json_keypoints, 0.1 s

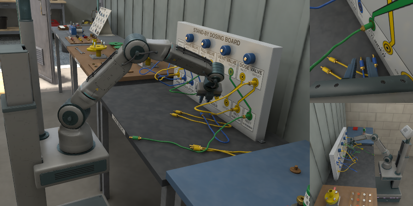R 661 -95 87, 24 55 -80, 91 -41 -1, 25. Base. Camera -189 -1175 604, 44 82 -37, 89 -46 4
{"arm": {"points": [632.5, -161.1, 182.8, 640.9, -86.1, 86.9, 681.5, -104.5, 86.4]}, "base": [0.0, 0.0, 0.000]}

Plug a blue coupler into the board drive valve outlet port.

{"arm": {"points": [640.2, -162.7, 153.6, 640.6, -87.2, 57.8, 682.9, -101.2, 57.3]}, "base": [0.0, 0.0, -0.001]}
